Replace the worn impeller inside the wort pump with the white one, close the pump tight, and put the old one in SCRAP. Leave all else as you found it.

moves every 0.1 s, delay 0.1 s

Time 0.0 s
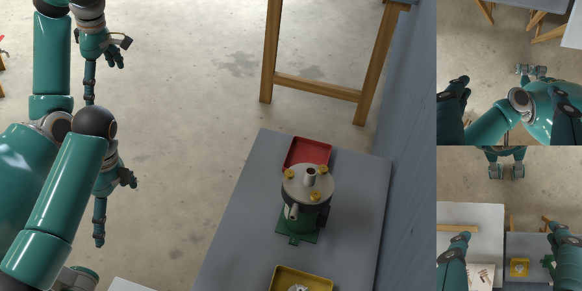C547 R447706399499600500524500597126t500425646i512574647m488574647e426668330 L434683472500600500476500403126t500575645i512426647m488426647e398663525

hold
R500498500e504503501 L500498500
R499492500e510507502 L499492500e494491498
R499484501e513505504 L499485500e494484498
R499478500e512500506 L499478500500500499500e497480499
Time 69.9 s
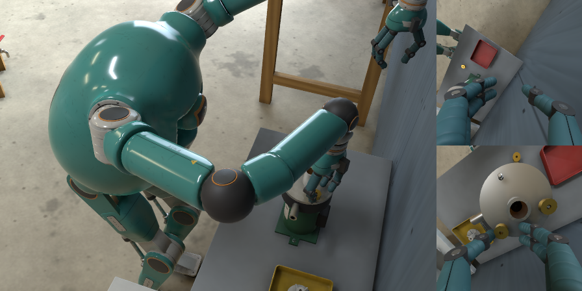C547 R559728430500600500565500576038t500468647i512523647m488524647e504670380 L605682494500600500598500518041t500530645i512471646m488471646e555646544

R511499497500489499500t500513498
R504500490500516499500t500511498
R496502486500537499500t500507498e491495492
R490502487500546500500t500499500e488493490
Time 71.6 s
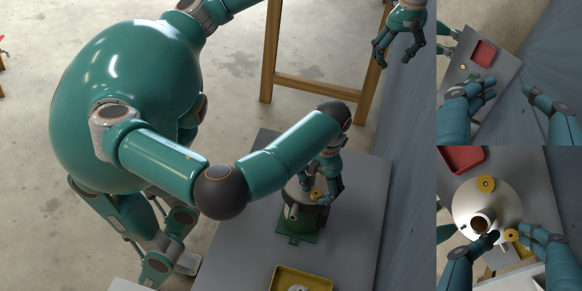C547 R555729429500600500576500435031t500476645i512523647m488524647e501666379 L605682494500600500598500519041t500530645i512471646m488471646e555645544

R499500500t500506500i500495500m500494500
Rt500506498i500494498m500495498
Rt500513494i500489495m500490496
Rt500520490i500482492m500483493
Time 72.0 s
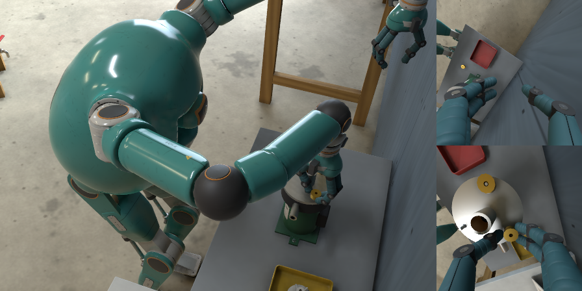C547 R555729429500600500576500435018t500483645i512517647m488518647e501666378 L605682494500600500598500519041t500530645i512471646m488471646e555645544

R500499501500501500500t500520490
Rt500520491i500482493m500484494
R500499500500496500500
R500499500500478500500t500514494i500487495m500488495
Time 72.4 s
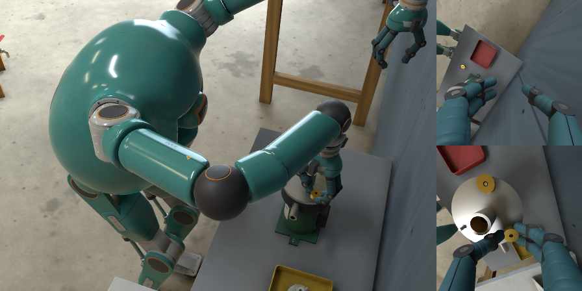C547 R555729429500600500576500434013t500485644i512515646m488516646e501666379 L605682494500600500598500519041t500530645i512471646m488471646e554645544

R499499500500460500500t500513495i500488496m500489496
R499499500500451500500t500514494m500488496e500503498
R500499500500449500500t500516493i500485494m500488496
R501499502500448500500t500519491i500481492m500489495
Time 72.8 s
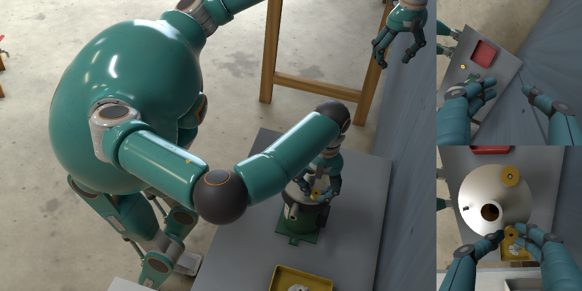C547 R555729428500600500598500479014t500485644i512517647m488513645e500667378 L605682494500600500598500518041t500530645i512471646m488471646e555646544

R500499504500447501500t500519490i500478491m500492496
R500500501500502500500t500520490i500475490m500494497
Ri500473489m500497499
hold
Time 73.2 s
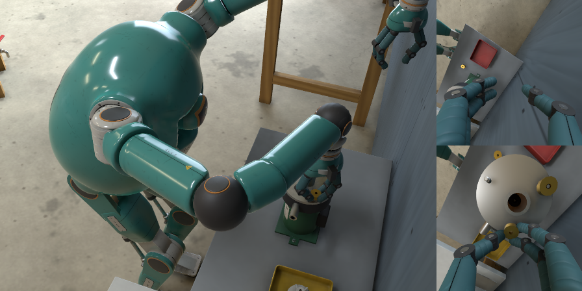C547 R555729427500600500597500523010t500486644i512520647m488507643e500670377 L605682494500600500598500519041t500530645i512471646m488471646e555646544

L500500500
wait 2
Rt500518492i500477491m500498500
R500499502500501500500t500508497i500489497m500499500
Rt500499500i500501500m500500499
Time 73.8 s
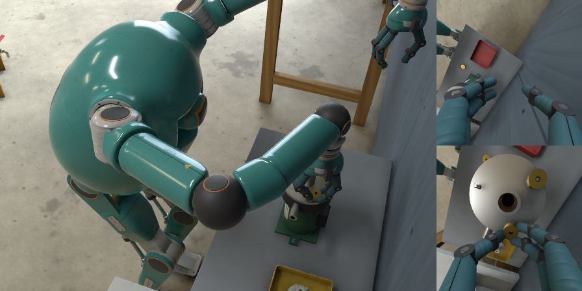C547 R555729427501600499599499514010t500486644i512519647m488508644e500670377 L605682494500600500598500519041t500530645i512471646m488471646e555646544

R500500502500500500500t500498500i500502500m500502500
Rt500497500i500503500m500503500
Rt500497499i500503499m500504500
R500498504t500494500i500505499m500512501
R501497506t500494501i500502500m500516503
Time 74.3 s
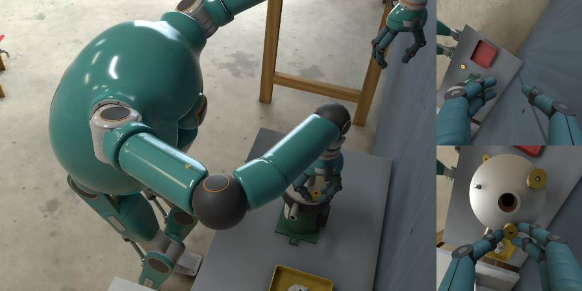C547 R555729427501600499599499514016t500482644i512522647m488509644e500670377 L605682494500600500598500519041t500530645i512471646m488471646e555646544

R502497507501500500500m500518503
R501498505t500497501i500499500m500510502
R500498502500500501500m500502501e501496502
R500499500m500498500e500495502
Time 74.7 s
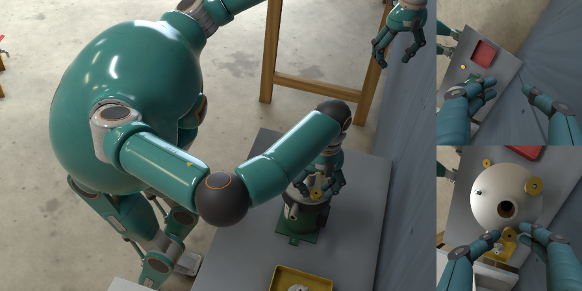C547 R556728429501600500599499514032t500477645i512524647m488526646e501670378 L605682494500600500598500519041t500530645i512471646m488471646e555646544

Rm500497500
hold
hold
hold
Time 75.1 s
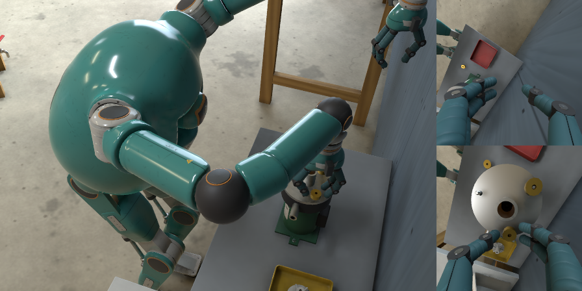C547 R556728429500600500599500514031t500476645i512524647m488524647e501668378 L605682494500600500598500519041t500530645i512471646m488471646e555646544

R506501506500521500500
R511503511500538499500
R511503504500528499500
R508501494500506500500
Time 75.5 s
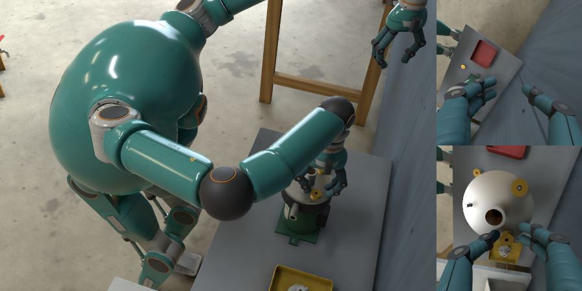C547 R558728432500600500599500486031t500476645i512524647m488524647e504668381 L605682494500600500598500519041t500530645i512471646m488471646e554646544

R501499492500477500500
R496500495500454500500e495502494
R498501493499443500500e497502496
R503500495499440500500t500505499
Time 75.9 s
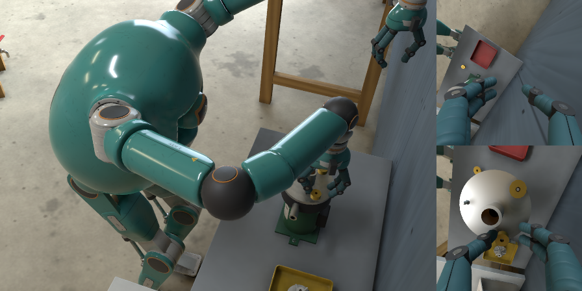C547 R559728431500600501599500511035t500472646i512524647m488524647e504669380 L605682495500600500598500519041t500530645i512471646m488471646e554646544

R507499500499439500500t500507499
R509500506500443500500t500509498
R510500504500463500500t500510498
R509499497500490500500t500512497
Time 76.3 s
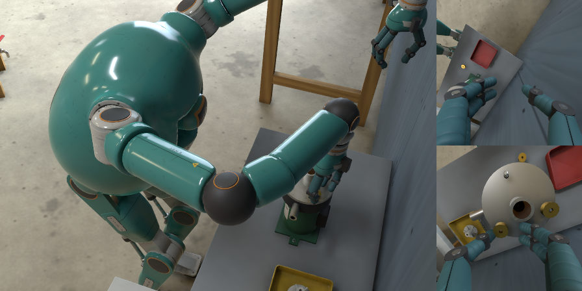C547 R560729430500600500557500582038t500468647i512524647m488524647e505672381 L605682494500600500598500518041t500530645i512471646m488471646e555646544

R497500489500521500500t500510498e492496493
R484500486500545499500e484492486
R480499496500555499500e485491488
R484500510501556500500t500500499e495491498
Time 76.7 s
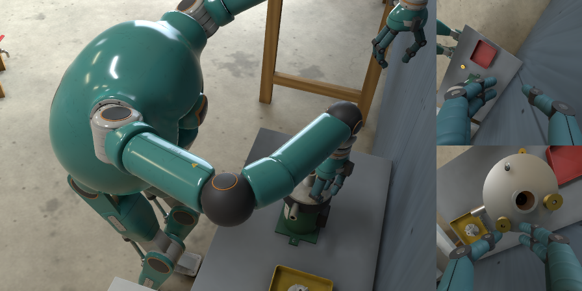C547 R559728427500600499574500567026t500481644i512524647m488524647e502671378 L605682494500600500598500519041t500530645i512471646m488471646e555646544

R498500516501557500500t500496501
R512500515500556500500t500495501
R514500504500537500500t500495501
R509500494500512500500t500497501
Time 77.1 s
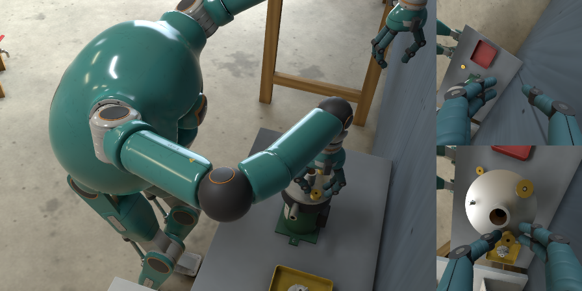C547 R557728432500600500599500489028t500478645i512524647m488524647e504668380 L605682494500600500598500519041t500530645i512471646m488471646e555646544

R502500492500481500500
R497500495500455500500e496502495
R498501493499443500500e496503495
R503500495499440500500t500504499e500506498
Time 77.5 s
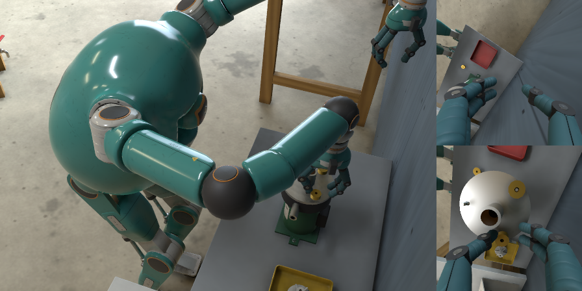C547 R559728431499600500600501509035t500472646i512524647m488524647e504669380 L605682495500600500598500519041t500530645i512471646m488471646e555646544

R507500500500440500500t500507498e504507502
R508501506500443500500t500509498e507507505
R510499504500461500500t500510498e505502505
R511500497500486499500t500512498e503501503
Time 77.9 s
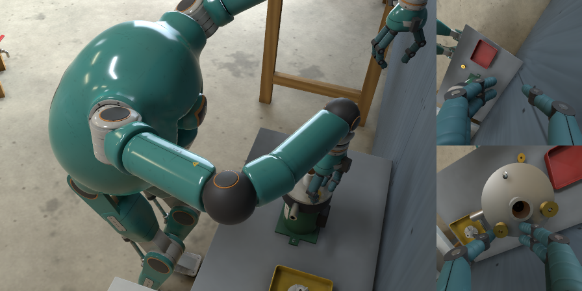C547 R560728430499600500558501581039t500468647i512524647m488524647e505672381 L605681494500600500598500518041t500530645i512471646m488471646e555646544

R504500491500514499500t500511498
R496502486500536500500t500506498
R491501486500546500500t500498500
R488500491500547499500t500495501e487494489
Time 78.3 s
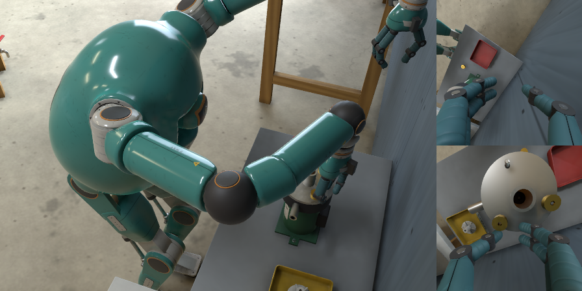C547 R562729427500600500569500573026t500481644i512524647m488524647e504672380 L605682494500600500598500519041t500530645i512471646m488471646e555646544

R487500497500548499500e488492491
R487500502500547500500t500497501e492492495
R490500506501548500500
R495500508500548499500
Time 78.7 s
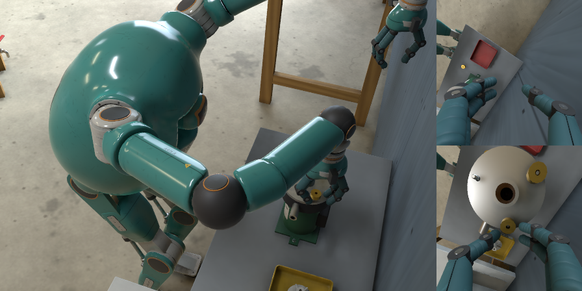C547 R556729425500600500599500510030t500476645i512524647m488524647e500669376 L605682494500600500598500519041t500530645i512471646m488471646e555646544

R499500508500548500500
R502500508500545500500e505495506
R503500505500529500500e503495504
R501499501500511500500e500498502
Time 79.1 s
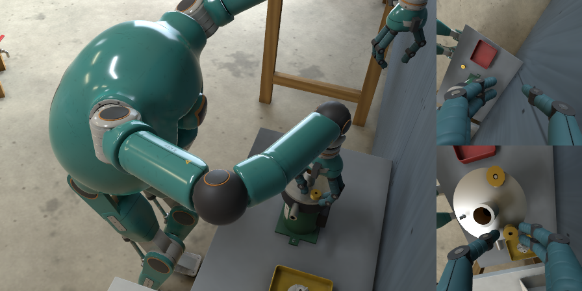C547 R555729429500600500582500443031t500476646i512524647m488524647e501667378 L605682494500600500598500519041t500530645i512471646m488471646e555646544

hold
R500500500
Rt500503500i500497500m500497500
Rt500512500i500488500m500488500
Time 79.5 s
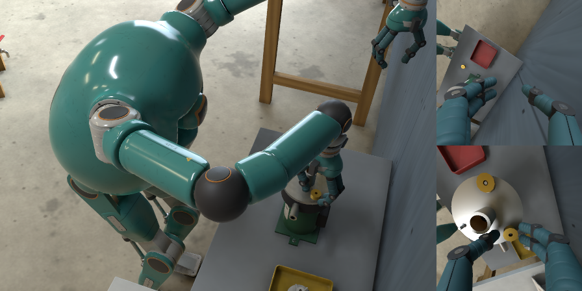C547 R555729429500600500576500435031t500476646i512524647m488524647e501667378 L605682494500600500598500519041t500530645i512471646m488471646e555646544

Rt500509500i500491500m500491500
R499500500t500506498i500495499m500495499
Rt500512494i500491496m500491496
Rt500520490i500484493m500484493
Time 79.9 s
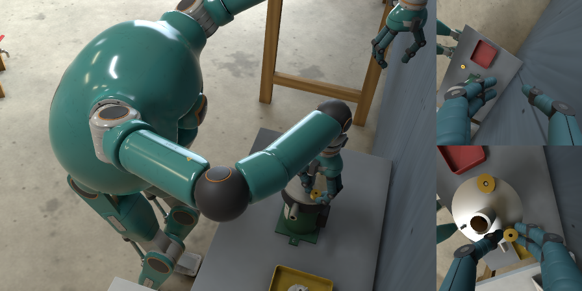C547 R555729429500600500576500435017t500483646i512517647m488517647e501667378 L605682494500600500598500519041t500530645i512471646m488471646e555646544

R500500500t500521490i500483493m500483493
Ri500483493m500483493
R500499500500498500500
R500499500500481500500
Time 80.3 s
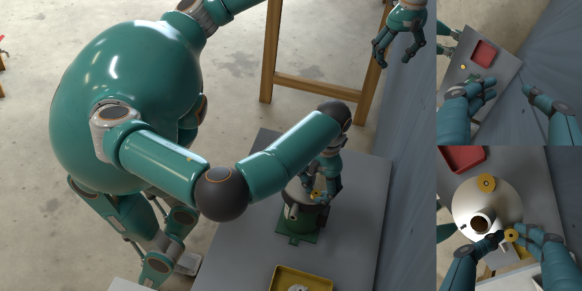C547 R555729429500600500576500435013t500485644i512516646m488516646e501667378 L605682494500600500598500519041t500530645i512471646m488471646e555646544

R500499500500461500500
R500499499500451500500e499502498
R500499500500449500500
R501499501500448500500t500521490i500481493m500488495
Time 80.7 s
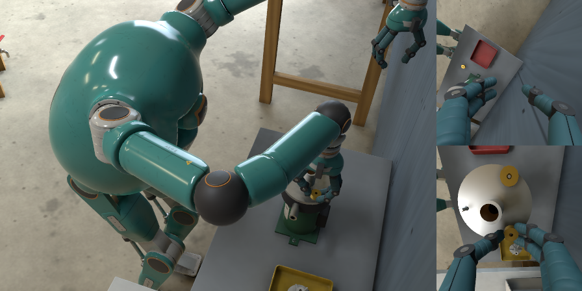C547 R555729428500600499597500478013t500485644i512517646m488513645e501668378 L605682494500600500598500518041t500530645i512471646m488471646e555646544

R500499503500447501500i500478491m500491496
R500499505500448501500i500476491m500495498
R500498505500449501500e502503501
R499499502500518500500t500520490i500473489m500499500
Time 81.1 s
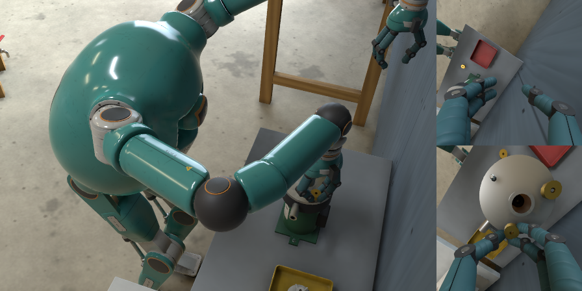C547 R556729427500600499586500551008t500487644i512520647m488505643e501671377 L605682494500600500598500519041t500530645i512471646m488471646e555646544

hold
R498499503i500472488m500501501
hold
hold
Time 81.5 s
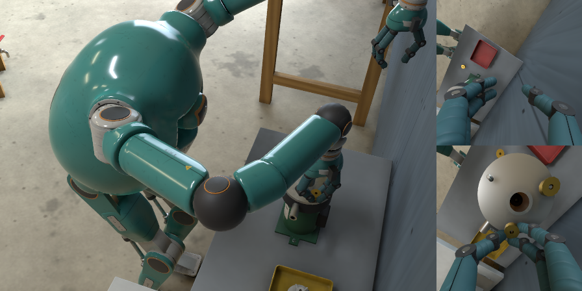C547 R555729427500600499593500537007t500488644i512520647m488504643e501671377 L605682494500600500598500519041t500530645i512471646m488471646e554646544

hold
R500500501
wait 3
R500500500500500500500t500519491i500471487m500502500
hold
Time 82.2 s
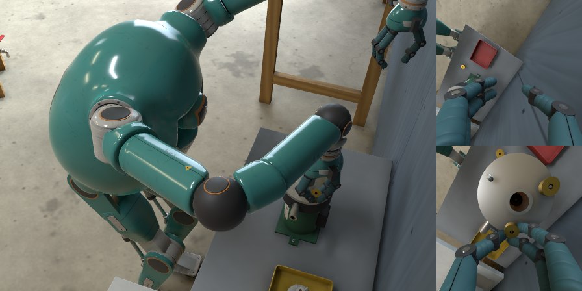C547 R555729427500600499593500537007t500488644i512520647m488504644e500671377 L605682494500600500598500519041t500530645i512471646m488471646e555646544

hold
Ri500472488m500502501
Rt500514494i500479492
R500500502t500505498i500492498m500501500
R500499503t500499500i500501500
Rt500498500i500502500m500502500
Rt500497500i500503500m500504500
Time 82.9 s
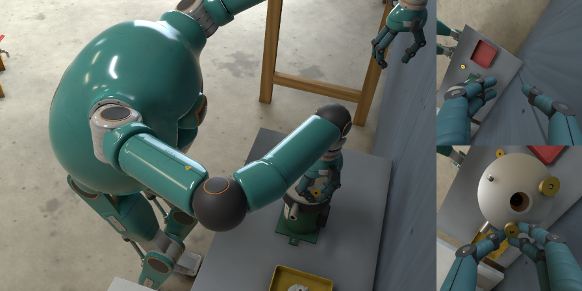C547 R555729427500600499593500537009t500487644i512521648m488504643e500671376 L605682494500600500598500519041t500530645i512471646m488471646e555646544

Rt500496500i500503500m500506501
Rt500491500i500506499m500517502
R500498504t500492501i500504499m500521503
R500497505t500494501i500500499m500520502
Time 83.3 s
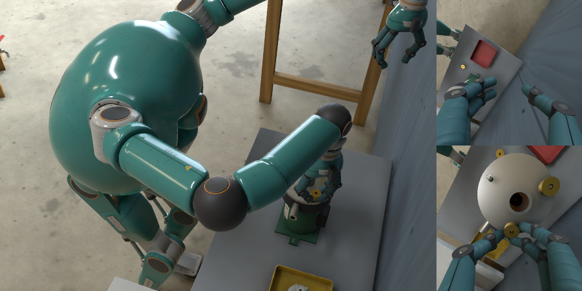C547 R555729427500600499593500537019t500482644i512525647m488511644e501671377 L605682494500600500598500519041t500530645i512471646m488471646e555646544

R500497504i500496500m500508502
R500498503501500500500m500500501
R500499502t500499500
Ri500499500m500497500
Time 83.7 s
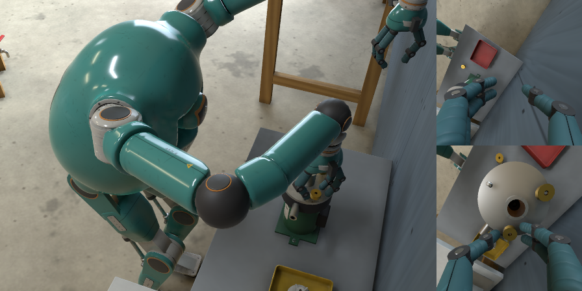C547 R555728429500600500593500537032t500476645i512524647m488527647e501670377 L605682494500600500598500519041t500530645i512471646m488471646e555646544

hold
hold
R499501504500517500500
R499501508500534500500
R506501509500540500500
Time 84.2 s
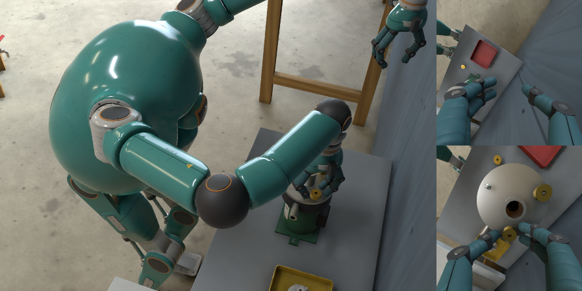C547 R555728430500600500596500528031t500476645i512524647m488524647e502670378 L605682494500600500598500519041t500530645i512471646m488471646e555646544

R513500507500537500500e509495511
R512500499500523500500
R508500492500504500500
R501501492500477500500
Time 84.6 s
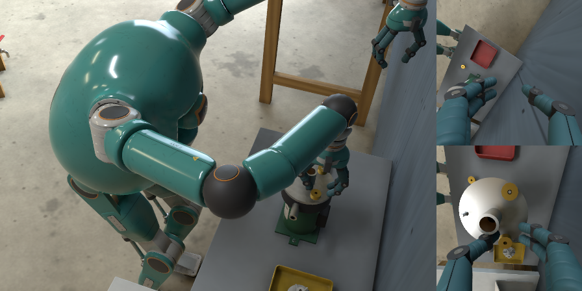C547 R559728432500600500598500479031t500476645i512524647m488524647e505669381 L605682494500600500598500519041t500530645i512471646m488471646e554646544

R497500495500454500500
R499500496500443500500e499505497
R503501498500440500500t500505499e500503499
R506500504500439500500t500507499
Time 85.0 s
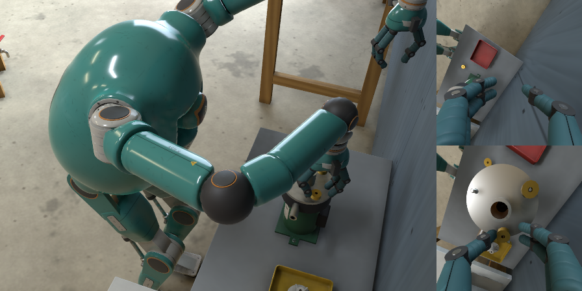C547 R558728430499600500595501532036t500471646i512524647m488524647e504671380 L605682494500600500598500518041t500530645i512471646m488471646e554646544

R508499509500443500500t500508499
R509501505500464500500t500509499
R508501498501490499500t500511498
R496500489500521499500t500508498
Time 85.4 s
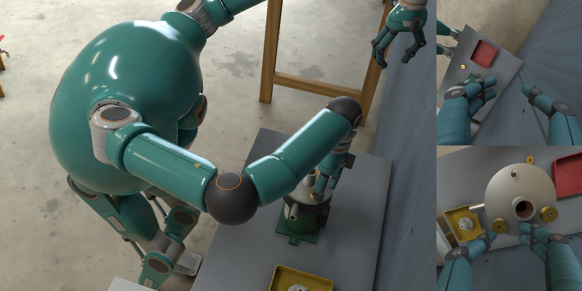C547 R561728430500600500548500588034t500473646i512524647m488524647e506673381 L605682494500600500598500519041t500530645i512471646m488471646e555646544

R484499485500546499500e483492485
R480500496501556500500t500499500e486490489
R484500510501556500500t500497501e495491498
R498501516500557500500t500496501
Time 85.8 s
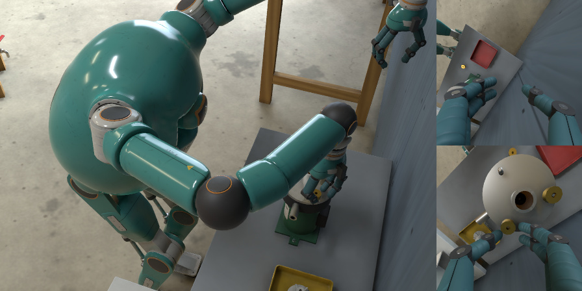C547 R557728427500600500586500550027t500480644i512524647m488524647e501671377 L605682494500600500598500519041t500530645i512471646m488471646e554646544

R512499514500556500500t500497501
R514500504500537500500t500498500
R509500494500511500500
R502500492500480500500t500499500
